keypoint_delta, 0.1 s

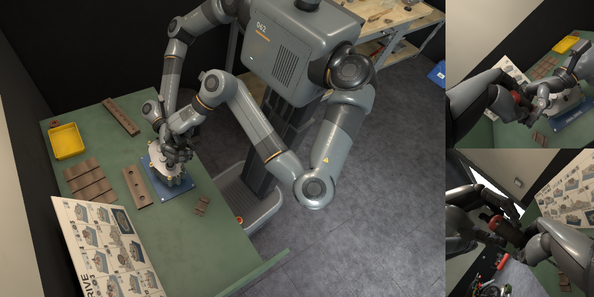R -33 718 485, 93 -1 -37, -37 1 -93, 4, tips 17 37 123, 24 57 125, 6 57 125, -14 57 121. L -61 667 496, 0 100 0, 90 0 45, 25, tips 17 -24 124, 25 -65 125, 6 -67 125, -13 -40 60. Base. Camera 1807, 8 82 57, 99 -10 0

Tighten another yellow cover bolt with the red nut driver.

R500500500498500495501500504t500500500i500499499m500500500r500500500 L500500500488500491512500509t502485497i499508498m500507498r500500498 B500500500
